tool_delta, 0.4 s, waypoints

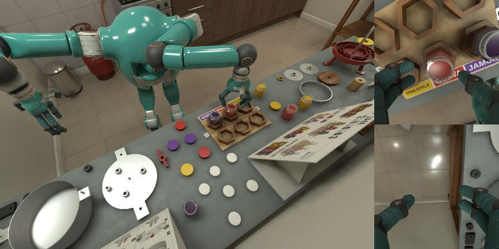R -506 480 367, -1 100 0, 48 1 -88, 64, tips 0 -41 146, 12 40 147, -12 40 147. L 171 568 504, 0 100 0, -100 0 -1, 63, tips 0 40 145, 12 -40 146, -12 -39 146. Base. Camera 1464, -5 82 58, 100 6 0

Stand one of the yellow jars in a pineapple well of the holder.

R501500499500500500501t500500500i500500501m500500501 L446433474499500480501t500500500i500500501m500499500
